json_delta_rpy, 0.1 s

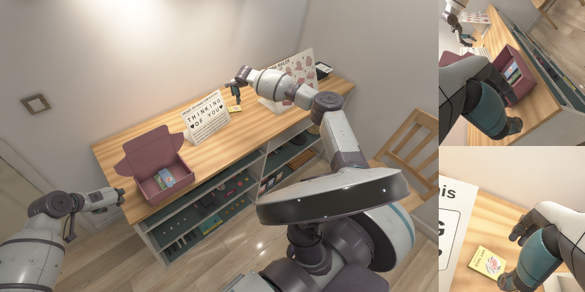R 978 -517 956, -3 -8 -100, 91 -42 1, 68, tips 22 14 153, 30 102 155, 6 103 154. L 691 361 1014, 34 0 -94, 0 100 0, 30, tips 22 -33 153, 30 -83 155, 5 -83 154. Base. Camera 97 266 1839, 53 -39 -75, -60 -80 -1

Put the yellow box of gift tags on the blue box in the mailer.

{"right": {"position": {"x": 0.6, "y": -0.7, "z": -1.7}, "rotation": {"roll": 0.1, "pitch": 0.0, "yaw": -0.1}}}
